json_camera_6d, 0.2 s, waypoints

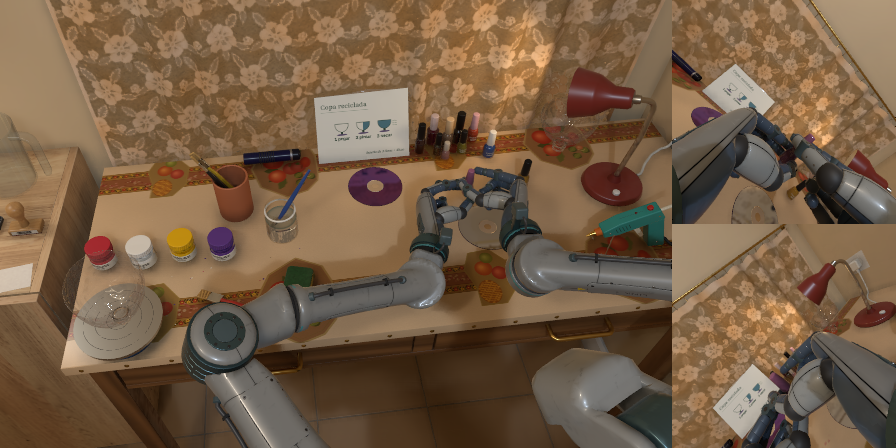R 244 -82 998, -69 -42 59, 71 -54 45, 13, tips 15 25 122, 15 70 123, 6 36 86, -8 31 78, -18 32 70. L 236 -62 1025, 83 -42 37, 56 66 -51, 13, tips 15 -34 122, 24 -61 122, 6 -63 123, -8 -28 65, -16 -31 56. Camera 1654, -2 -65 -76
{"right": {"position": [0.244, -0.082, 0.998], "rotation": [-0.128, -0.730, -0.671, 0.712, -0.539, 0.450], "gripper": 0.013, "thumb": [0.015, 0.025, 0.122], "index": [0.015, 0.070, 0.123], "middle": [0.006, 0.036, 0.086], "ring": [-0.008, 0.031, 0.078], "little": [-0.018, 0.032, 0.070]}, "left": {"position": [0.236, -0.062, 1.025], "rotation": [0.030, -0.627, -0.779, 0.561, 0.655, -0.506], "gripper": 0.013, "thumb": [0.015, -0.034, 0.122], "index": [0.024, -0.061, 0.122], "middle": [0.006, -0.063, 0.123], "ring": [-0.008, -0.028, 0.065], "little": [-0.016, -0.031, 0.056]}}

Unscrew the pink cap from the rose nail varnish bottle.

{"right": {"position": [0.243, -0.083, 0.996], "rotation": [-0.228, -0.782, -0.580, 0.701, -0.545, 0.460], "gripper": 0.013, "thumb": [0.015, 0.024, 0.122], "index": [0.015, 0.070, 0.123], "middle": [0.006, 0.036, 0.086], "ring": [-0.008, 0.031, 0.078], "little": [-0.018, 0.033, 0.070]}, "left": {"position": [0.236, -0.062, 1.025], "rotation": [0.030, -0.627, -0.779, 0.561, 0.655, -0.506], "gripper": 0.000, "thumb": [0.016, -0.048, 0.117], "index": [0.023, -0.055, 0.121], "middle": [0.006, -0.055, 0.120], "ring": [-0.008, -0.028, 0.064], "little": [-0.017, -0.031, 0.058]}}
